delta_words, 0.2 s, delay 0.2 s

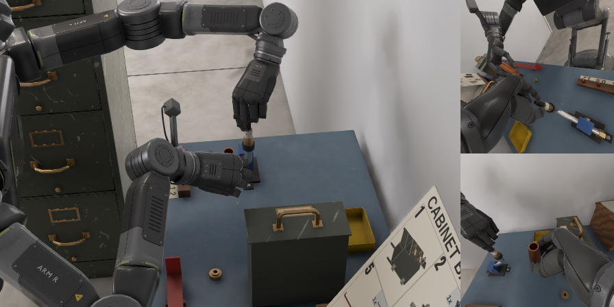R -32 955 1127, 12 70 71, 99 0 -17, 20, tips 15 29 125, 21 64 125, 4 64 125, -12 59 122, -28 61 110. L 8 975 1302, -1 100 -1, 53 1 85, 8, tips 15 -30 124, 16 -64 126, 7 -44 74, -10 -40 67, -21 -39 60. Base. Camera 1185, -2 63 77, 100 3 0

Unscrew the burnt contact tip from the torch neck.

R near 1 tipaway 0 close 15t502516495i500489497m500495498r500500500 L right 0 ccw 2 close 7t500496500i500506499m499500500r500500500l500500500 B500500500
